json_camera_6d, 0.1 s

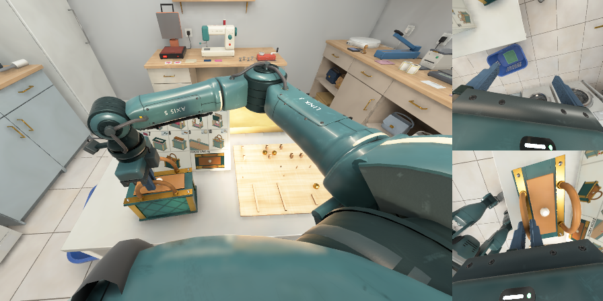R -203 89 441, 1 70 71, -16 -70 69, 11. L -547 18 198, 0 69 72, -39 66 -64, 110. Base. Head -29 46. Camera 581, 0 -70 -72
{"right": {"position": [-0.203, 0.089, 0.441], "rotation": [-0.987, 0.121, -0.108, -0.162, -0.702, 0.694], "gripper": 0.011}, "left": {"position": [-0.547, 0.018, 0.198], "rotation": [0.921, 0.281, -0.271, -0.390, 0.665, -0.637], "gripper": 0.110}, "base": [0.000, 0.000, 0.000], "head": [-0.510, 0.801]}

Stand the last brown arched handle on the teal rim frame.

{"right": {"position": [-0.203, 0.090, 0.442], "rotation": [-0.987, 0.127, -0.102, -0.162, -0.701, 0.695], "gripper": 0.026}, "left": {"position": [-0.547, 0.018, 0.199], "rotation": [0.921, 0.281, -0.271, -0.390, 0.665, -0.637], "gripper": 0.110}, "base": [0.000, 0.000, 0.000], "head": [-0.508, 0.801]}
